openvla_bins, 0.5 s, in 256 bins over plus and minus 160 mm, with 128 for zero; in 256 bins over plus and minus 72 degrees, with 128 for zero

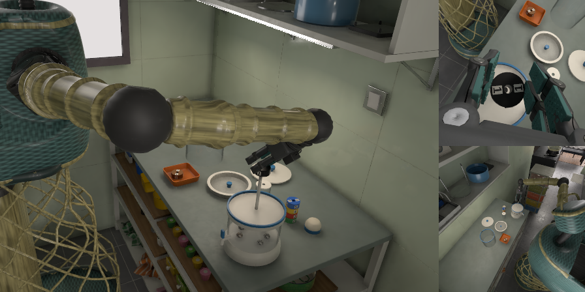R 119 44 1147, -51 40 76, 73 -27 63, 45. Base. Camera 884, 7 -88 -47

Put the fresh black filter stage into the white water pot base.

127 138 133 128 128 128 81 128 128 128
